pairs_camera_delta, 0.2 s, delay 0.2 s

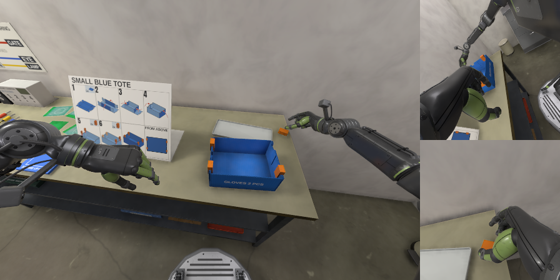R 384 -83 711, -62 17 76, 54 -61 58, 38, tips 15 10 124, 15 83 126, 6 44 75, -10 40 66, -21 39 60. L -171 113 381, 25 66 70, -96 23 13, 34, tips 15 -13 124, 15 -81 125, 7 -44 74, -10 -40 66, -21 -39 60. Base. Head 0 46. Camera 521, 0 -70 -72

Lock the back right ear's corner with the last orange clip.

R: position x=+2 y=+7 z=+9 rotation rx=+0.1 ry=+0.0 rz=+0.2 grip=+1 thumb thumb_x=+0 thumb_y=+0 thumb_z=+0 index index_x=+0 index_y=+0 index_z=+0 middle middle_x=+0 middle_y=+0 middle_z=+0 ring ring_x=+0 ring_y=+0 ring_z=+0 little little_x=+0 little_y=+0 little_z=+0 | L: position x=+0 y=+0 z=+0 grip=+1 thumb thumb_x=+0 thumb_y=+1 thumb_z=+0 index index_x=+0 index_y=-1 index_z=+0 middle middle_x=+0 middle_y=+0 middle_z=+0 ring ring_x=+0 ring_y=+0 ring_z=+0 little little_x=+0 little_y=+0 little_z=+0 | base forward=+0 left=+0 turn_left=+0.0
